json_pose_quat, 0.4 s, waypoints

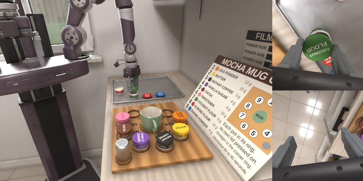R 345 -59 330, 0 0 -100, 0 100 0, 94. L 199 418 75, 0 1 -100, -38 92 1, 58. Base. Camera 893 -67 436, -74 54 -41, 61 79 -5
{"right": {"position": [0.345, -0.059, 0.330], "rotation": [0.001, 0.000, -1.000, 0.001], "gripper": 0.094}, "left": {"position": [0.199, 0.418, 0.075], "rotation": [0.002, -0.196, 0.981, 0.003], "gripper": 0.058}, "base": [0.000, 0.000, 0.000]}

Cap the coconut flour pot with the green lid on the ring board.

{"right": {"position": [0.344, -0.059, 0.330]}, "left": {"position": [0.195, 0.422, 0.050], "rotation": [0.002, -0.196, 0.981, 0.004], "gripper": 0.048}}
